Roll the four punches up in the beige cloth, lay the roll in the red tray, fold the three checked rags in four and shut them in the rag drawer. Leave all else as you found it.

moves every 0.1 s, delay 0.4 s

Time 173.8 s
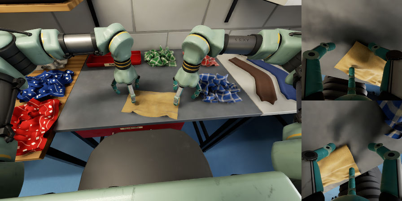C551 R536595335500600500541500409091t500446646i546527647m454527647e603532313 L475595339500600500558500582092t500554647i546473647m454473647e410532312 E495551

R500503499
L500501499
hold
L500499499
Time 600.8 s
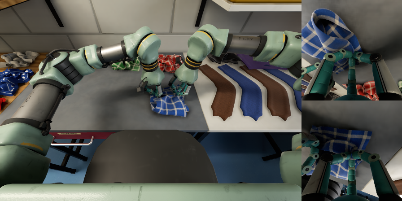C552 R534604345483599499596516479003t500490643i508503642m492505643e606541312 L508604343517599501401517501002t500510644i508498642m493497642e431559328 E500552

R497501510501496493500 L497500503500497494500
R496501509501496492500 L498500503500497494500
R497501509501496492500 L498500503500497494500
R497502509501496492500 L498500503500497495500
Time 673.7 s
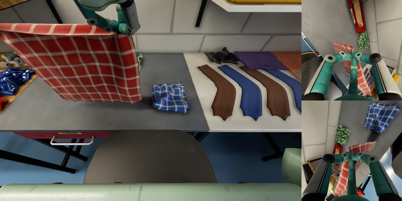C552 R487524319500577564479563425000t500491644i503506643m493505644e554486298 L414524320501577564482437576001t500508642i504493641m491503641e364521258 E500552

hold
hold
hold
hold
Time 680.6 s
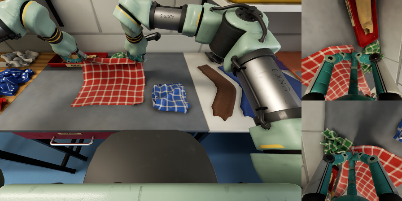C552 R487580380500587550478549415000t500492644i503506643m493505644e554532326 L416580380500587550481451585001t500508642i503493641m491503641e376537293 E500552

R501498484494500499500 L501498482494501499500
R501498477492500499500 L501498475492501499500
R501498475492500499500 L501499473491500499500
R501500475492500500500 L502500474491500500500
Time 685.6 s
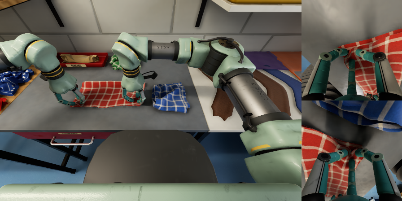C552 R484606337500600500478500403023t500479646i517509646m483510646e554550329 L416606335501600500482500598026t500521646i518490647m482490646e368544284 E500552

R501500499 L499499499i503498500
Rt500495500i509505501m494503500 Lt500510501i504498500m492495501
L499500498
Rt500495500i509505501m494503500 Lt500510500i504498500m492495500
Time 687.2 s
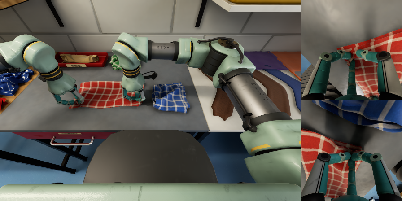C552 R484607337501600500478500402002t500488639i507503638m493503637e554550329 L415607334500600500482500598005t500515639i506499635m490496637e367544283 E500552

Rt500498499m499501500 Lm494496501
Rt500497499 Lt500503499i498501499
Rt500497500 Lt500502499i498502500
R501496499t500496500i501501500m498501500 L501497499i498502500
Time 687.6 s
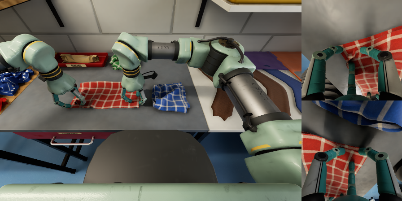C552 R485606337500600500478500402041t500472647i525514647m475514647e554550329 L415606334500600500482500598056t500535647i533481647m469482647e367544283 E500552

R501487500500498500500 L502486500
R500478500500497500500i502501500m497502501 L503476501500500501500t500499501m497499501
R500475500500496501500t500500501m498501500 L504470502t500498501m501501500
R500477499500495501500 L506472503t500497501i498501500m504503500
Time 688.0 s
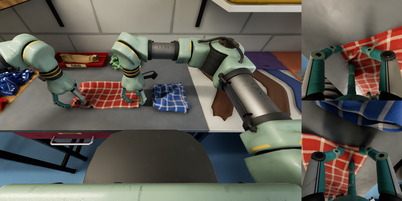C552 R485606337500600500478500402044t500469646i526515647m475515646e554550329 L415606334501600500482500598056t500536646i531482647m469482647e367544283 E500552

R501483500500495500500 L507479505t500497499i493504498m508505498
R501488500500494500500 L510484507500501501500t500499500i499500500m502501499
R500492500500494500500 L513488510499501501500t500499500m501501500
R500493500500494500500i501501500 L517489512499502500500i500500501m501500500
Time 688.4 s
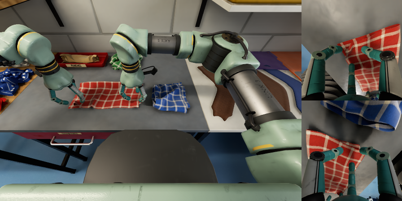C552 R484600337500600500482500402048t500467646i527516647m472516647e554545329 L416599335500600500482500598055t500535647i530483647m468481647e369540283 E500552

R501494500500494500500 L521490515498502500500t500496499i494503498m506503498
R501494500500494500500 L525491518498503500500t500499500i499501500m501500500
R501495500500494500500 L529492521498504500500
R500495500500494500500t500499500m499500500 L533493524498505500500t500500501m498499501
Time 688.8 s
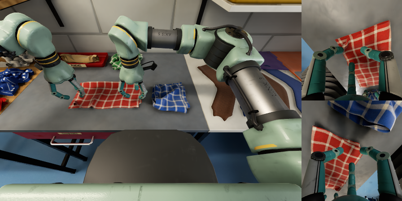C552 R484597338500600500488500401048t500468647i528516647m472516646e554542328 L420594338499600499483501599050t500533646i528484647m471483647e372538288 E500552

R500496500500493500500 L537494526498505500500
R500496499500493500500 L540494529497505500500i499501500m501501500
R501497499500493501500 L543495531497506500500t500499500i499500500
R501497499500493501500t500499500i501500500m499501500 L546495534497506500500
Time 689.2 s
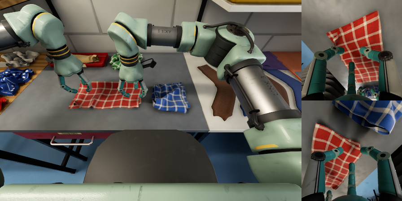C552 R484595338500600500495500400049t500468647i528517647m472516646e554540328 L428592345499600497487503599047t500532646i527485646m473484646e379535297 E500552

R501498500501493500500 L549497535496507500500
R501498500501493500500 L547498533497506500500
L533498523498505499500
hold
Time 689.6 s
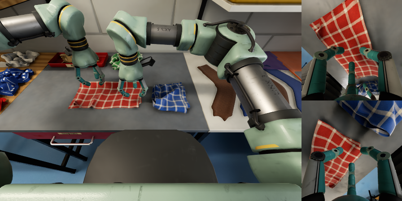C552 R484594338500600499503499400050t500467647i529517647m471516646e554540328 L442591355499600493493507600045t500531647i526485646m474485646e393533309 E500552

hold
hold
L501499499
R501499499
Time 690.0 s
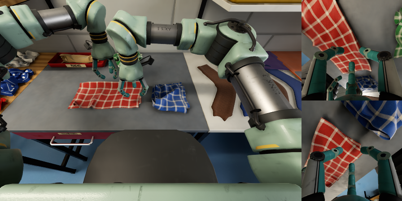C552 R484594338500600500509500400052t500466647i529517647m470517646e553539327 L453590363499599489499511599045t500531647i526485646m474485646e406532317 E500552

R499502498500496500500 L506500500500501500500
R497507496500490500500i501501500 L511501501499502499500
R495510495499486500500 L516502502498503499500
R495512495499485500500 L519503503498503498500
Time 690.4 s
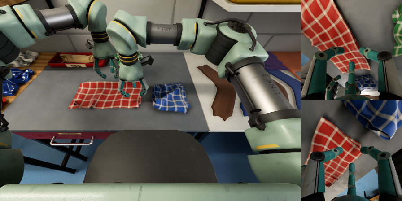C552 R484594338500600500509500400052t500466647i529517647m470517646e553539328 L454590364499599489500511599045t500531647i526485646m474485646e407532318 E500552

R496512496500488500500 L520503503498503498500
R498511496500491500500 L520503503498504498500t500499500
R499510497500494500500 L520503503498504498500
R500509497500496500500 L520503503498504498500
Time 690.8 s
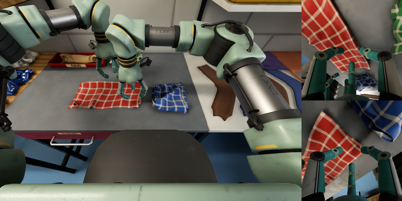C552 R482597337500600500522500402053t500466647i530517647m470517646e552540328 L458591364500599488503512599045t500531647i526485646m474485646e410532319 E500552

R500508498 L520503503498503498500
R501508498 L519503503498503498500
R501507499500499501500 L519503503498503498500
R501507499 L520503503498504498500
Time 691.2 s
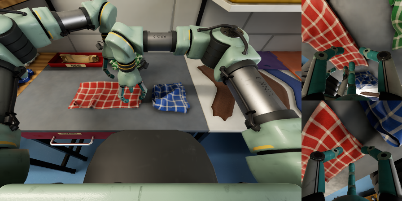C552 R481601337500600499530499405053t500466647i530517647m470517646e551542328 L464593366502599485507515599044t500530647i526485646m474485646e416534322 E500552

R501506499 L520503503498504498500
R501505499 L520503503498504498500
R501503499 L515502502499503498500
hold
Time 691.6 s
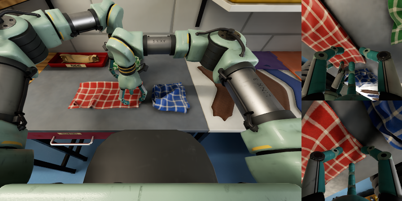C552 R481604336500600499531499405053t500466647i530517647m470517646e551544328 L470594367504598482511517598044t500530647i526485646m474485646e421535324 E500552

hold
hold
hold
R500499499
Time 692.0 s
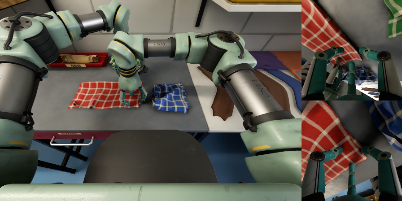C552 R481606336500600499532500405053t500466647i530517647m470517646e551545328 L475595368505598480515519597044t500530647i526485646m474485646e426536326 E500552

R500501499
R500503499
R501504499
R501505499
R501505499i499500500
R501504499
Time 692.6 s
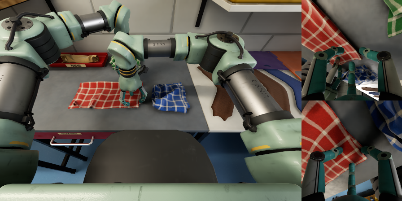C552 R481606336500600499531499405053t500466647i530517647m470517646e551546328 L475595368505598481515518597044t500530647i526485646m474485646e426536326 E500552

hold
R501503499t500501499i498499499m501500500
Rt500508498i490494497m509495498
Rt500514496i482490494m517490494
Rt500518494i478487491m522487491
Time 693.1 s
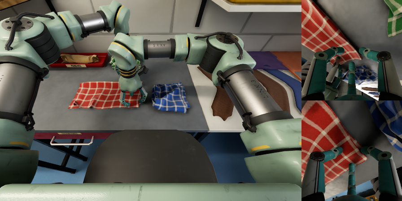C552 R481607337500600499531500405053t500466647i530517647m470517646e551546329 L475595368505598481515518597044t500530647i526485646m474485646e426537326 E500552

R501502499t500517494i481489491m520488491
Rt500509498i491495497m509495497
R500501499t500501502i501500503m500500503
Rt500497503i504503504m497503504
R501502499t500496503i505503504m496503504
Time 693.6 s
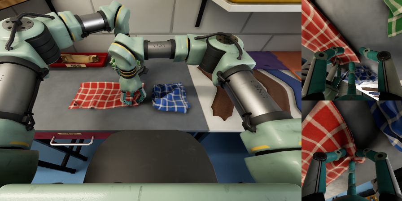C552 R481607337500600499531499405015t500481642i512507640m488507640e551547329 L475596368505598481515518597044t500530647i526485646m474485646e427536326 E500552

Rt500497503i504503503m496503503
Rt500497503i503502503m496503503
Rt500496503i504502503m495503503
hold
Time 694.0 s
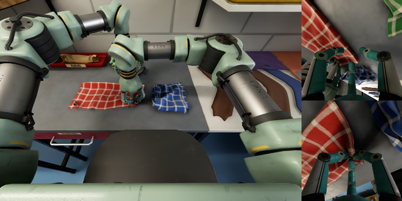C552 R481608337500600500531500405010t500486642i511506642m490506641e551547329 L475595368505598481515518597044t500530647i526485646m474485646e426536326 E500552

Rt500493503i506504503m493504503
Rt500489503i510506503m490506503
Rt500487503i512507503m488507503
R501503499t500487503i512507503m488507503
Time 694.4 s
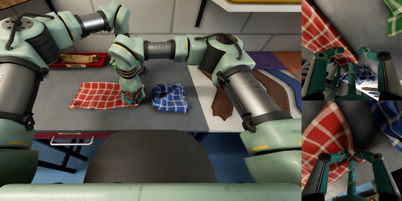C552 R481607337499600500531500405012t500486643i512507643m488507643e551547329 L475595368505598481515518597044t500530647i526485646m474485646e426536326 E500552

Rt500488504i512506504m489506504
R501503499t500488504i512506504m489506504
Rt500489504i512505504m490506504
Rt500496502i504501502m496502502
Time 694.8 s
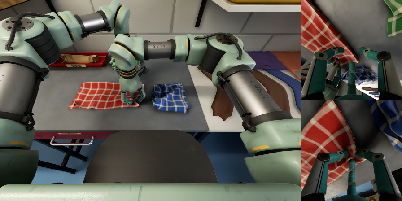C552 R481607337499600500531500405024t500480644i517510644m483510644e551547329 L475595368505598481515518597044t500530647i526485646m474485646e426537326 E500552

R501504499500500499500t500504499i495496498m505497498
R501503499t500510497i487492495m513492495
R501503499t500513495i484490493m516491493
Rt500515494i483490491m518490491
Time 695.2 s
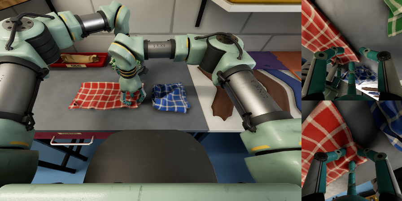C552 R481607337499600500531500405035t500474646i522513646m478513646e551546329 L475595368505598481515518597044t500530647i526485646m474485646e427537326 E500552

R501501498t500512496i487492493m513492493
R501501498t500505499i494497498m505497498
R501502499t500499502i498500501m501500501
Rt500497503i501501502m499501502
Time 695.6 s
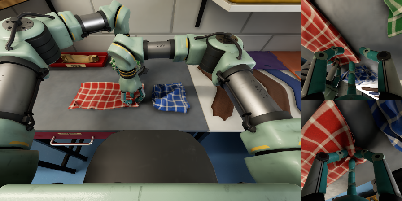C552 R481607337500600500531500405009t500484642i509505641m490506641e551546329 L475596368505598481515518597044t500530647i526485646m474485646e427536326 E500552

R501503499t500496503i503502503m497502503
Rt500495503i504502503m496503503
Rt500495503i504503503m496503503 L501500499
hold
R501503500t500494503i506503503m495503503
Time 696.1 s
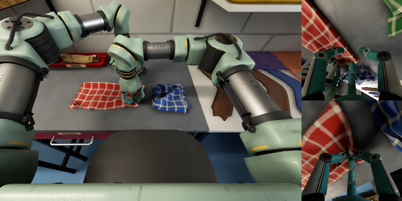C552 R481608336500600500531500405006t500488642i508505642m490505642e551546329 L475595368505598481515518597044t500530647i526485646m474485646e426536326 E500552

Rt500494504i507504504
Rt500493504i508504504m494504504
Rt500494503i505503503m496503503
R501503499t500501500i495497499m505497498
Rt500508496i487493493m513493492
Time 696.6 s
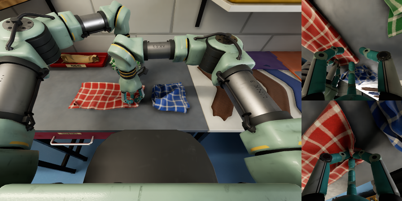C552 R481607337500600500531500405008t500487643i510506643m489506643e551546329 L475596368505598481515518597044t500530647i526485646m474485646e427537326 E500552

Rt500510495i485491491m515491491
Rt500513493i482490487m518490488
Rt500517491i478487483m522487483
R501503499t500518489i476486480m524486480
Rt500519489i476486480m525486480
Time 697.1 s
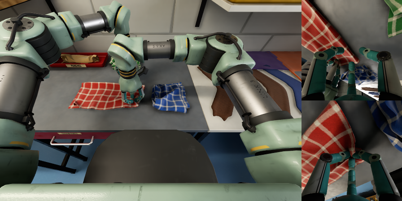C552 R481607337500600500531500405004t500489643i508505643m492505642e551546329 L475596368505598481515518597044t500530647i526485646m474485646e427537326 E500552

hold
hold
Ri476485480
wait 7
R501499498504500500500
R501496498508500500500
R501494498511500499500
R501493498512500499500t500519488i475485479
R500493498512500499500
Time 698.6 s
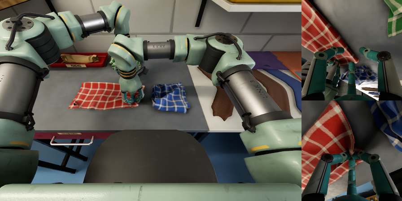C552 R481607337500600501531500405002t500490642i507505642m492505642e551546329 L475596368505598481515518597044t500530647i526485646m474485646e427537326 E500552

R500493498512500499500m525485479
R500493498512500499500
R501494498512500499500
R501495498509500500500
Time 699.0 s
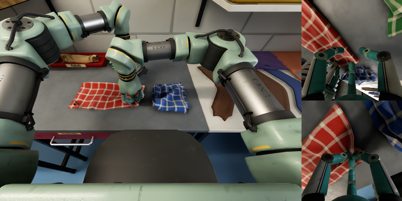C552 R481606336501599513532512406002t500490643i507504643m492505642e551543328 L475596368505598481515518597044t500530647i526485646m474485646e427536326 E500552

hold
hold
hold
hold
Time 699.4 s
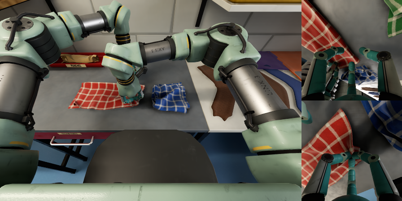C552 R481604336502597526532524408002t500490643i507504643m492504642e549540328 L475596368505598481515518597044t500530647i526485646m474485646e427536326 E500552

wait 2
L507499492502501501500i499501500m501500500
L512501486504502501500
L516502482506502501500
L517503482507502501500t500499500m499500500
L515504484507502501500m501501500
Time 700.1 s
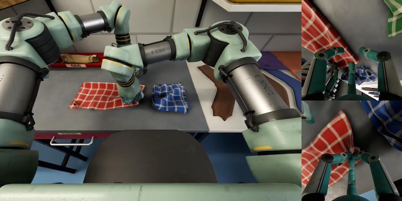C552 R481604336502596527532525409002t500490643i507504643m492504642e549539327 L476596368505598481515518597044t500530647i526485646m474485646e426537326 E500552

L513505486506502501500
L510506488505501501500
L507507491505500501500
L505507493504500501500
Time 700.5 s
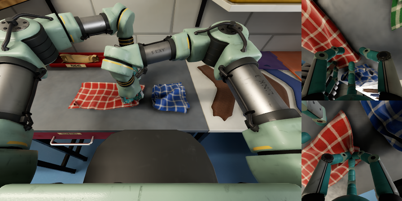C552 R481604336502596527532525409002t500490643i507504643m492504642e549539327 L480597363503599487517512598043t500529647i525486646m474485646e424537325 E500552

L503508495504500502500
L502510496504500502500
L502511496504500501500
L502512497503500501500
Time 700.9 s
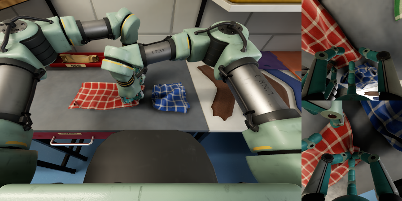C552 R481604336502596527532525409002t500490643i507504643m492504642e549539328 L483599360502600493518506598041t500529647i525486646m475486646e423538325 E500552

L501512498503500501500
L501508498
hold
hold
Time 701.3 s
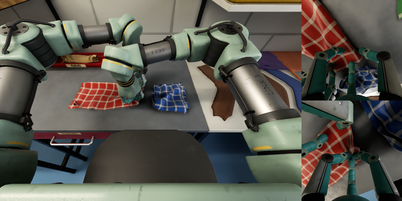C552 R481604336502596527532525409002t500490643i507504643m492504642e549539328 L484603359501600498518502598041t500529647i525486646m475486646e423540326 E500552

hold
L500499499
L500500499
L500502499
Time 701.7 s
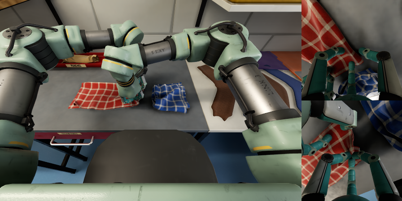C552 R481604336502596527532525409002t500490643i507504643m492504642e549539327 L484606359500600500518500598041t500529647i525486646m475486646e423541326 E500552

L501504499
L501505499
L501505499
Lm499500501
L500504500
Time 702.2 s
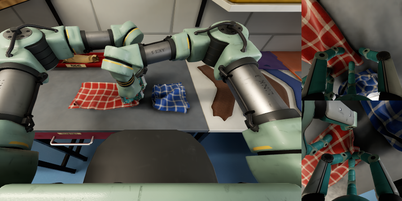C552 R481604336502596527532525409002t500490643i507504643m492504642e549539328 L484606359500600500518500598041t500529647i525486646m475486646e422542326 E500552

Lm498499502
Lt500498500i498500500m500500501
L500503499t500492497i491505497m508505497
Lt500498499i498501500m501501500
Lt500492497i490506496m510506496
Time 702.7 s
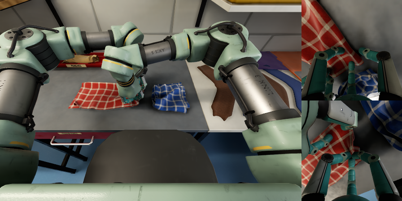C552 R481604337502596527532525409002t500490643i507504643m492504642e549540328 L484607359500600499518501598041t500529647i525486646m476486646e423542326 E500552

Lt500503501i502499501m497499502
Lt500495499i493504498m506504499
Lt500503502i503498503m496498503
L500503499t500496499i496502499m503502499
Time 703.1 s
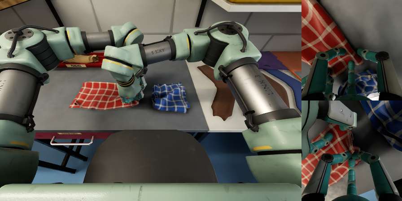C552 R481604337502596527532525409002t500490643i507504643m492504642e549540328 L484607359500600499518501598032t500524645i521488645m480488644e422542326 E500552

Lt500503501i503498502m497499502
Lt500502501i503498502m497499502
Lt500502501i502498502
Lt500493498i493504497m507504498
Lt500484494i482510491m517510492
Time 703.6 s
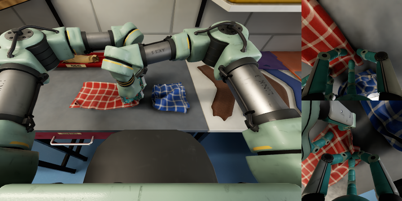C552 R481604337502596527532525409002t500490643i507504643m492504642e549539328 L484607359500600499518501598027t500522645i518490644m482489644e422542326 E500552

Lt500480490i476514485m523514486
L500502500t500487494i483509491m517510491
L500501500t500496499i495503499m505503499
L501501499t500503502i503499503m497498503
L501502500t500505503i506497504m494497504
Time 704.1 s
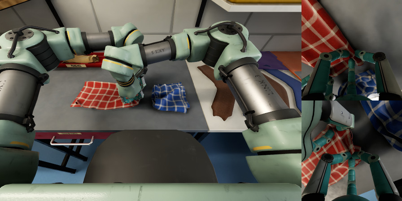C552 R481604337502596527532525409002t500490643i507504643m492504642e549540328 L484608359500600499518501598005t500512642i508495640m492495640e422543326 E500552

L501503500t500505503i506497504m494497504
Lt500505503i506497504m494497504
hold
L500504499t500505503i506497504m493497504
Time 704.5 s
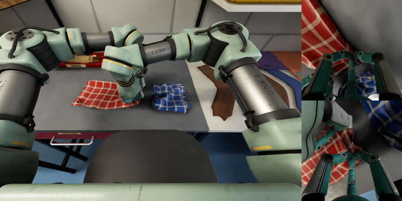C552 R481604337502596527532525409002t500490643i507504643m493504642e549539328 L484608359500600500518500598007t500513643i509494642m491494642e422543326 E500552

Lt500504502i505498503m495498503
L500504499t500501501i500501501m499501501
L500503499t500495498i494504497m506505497
Lt500488494i485509491m514510491
Lt500485492i482511487m518511488
L500503499i483510489m516510490
Lt500482490i477513483m522513484
Lt500481488i476514481m523514482
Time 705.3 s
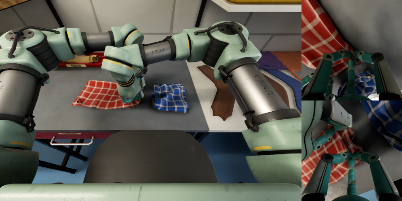C552 R481604337502596527532525409002t500490643i507504643m493504642e549540328 L484607359500600500518500598005t500511643i509495642m492495642e422542326 E500552

Lt500481488i475514480m523514481
Lm523514481
hold
hold
L500504500
hold
L500503500
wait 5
R499494499 L499496500498500500500
R498490499 L498488500496500500500
R497486498499500500500 L498483501495500500500
R497485498 L498479501495500500500
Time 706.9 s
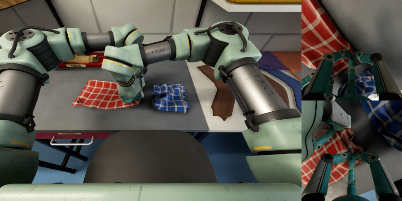C552 R481604337502596527532525409002t500490643i507504643m493504642e549540328 L484608359500600499518501598002t500510643i508495642m493496641e422542326 E500552

R498485497 L498480501495500501500
R498485498499500500500 L498480501495500501500
R497485498 L498480502494500501500
R497485498499500500500 L497480502494500500500
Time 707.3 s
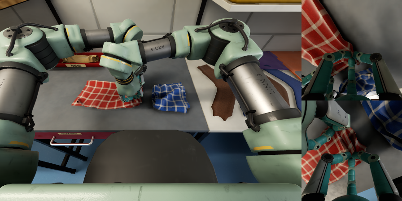C552 R480601337502596527532525408002t500490643i507504643m493504642e549537327 L483604359500600494518506598002t500509643i508496642m493496641e423540326 E500552

R497485498 L497480502494500500500
R497486498498499500500 L497481501495500500500
R498489498 L499486501
R499494498499500500500 L500491501498500501500
